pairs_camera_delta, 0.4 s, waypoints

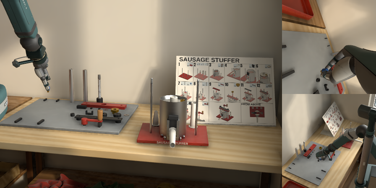R -384 -30 1641, 29 91 30, -21 -24 95, 0, tips 18 36 124, 16 59 125, 7 45 63. Base. Camera 1391, 1 -97 -25

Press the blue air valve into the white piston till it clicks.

position x=+0 y=+0 z=+0 rotation rx=+0.0 ry=-0.1 rz=+0.1 grip=-1 thumb thumb_x=+3 thumb_y=+33 thumb_z=-16 index index_x=+7 index_y=-32 index_z=-17 middle middle_x=+0 middle_y=+0 middle_z=+0 | base forward=+77 left=-1 turn_left=-1.4
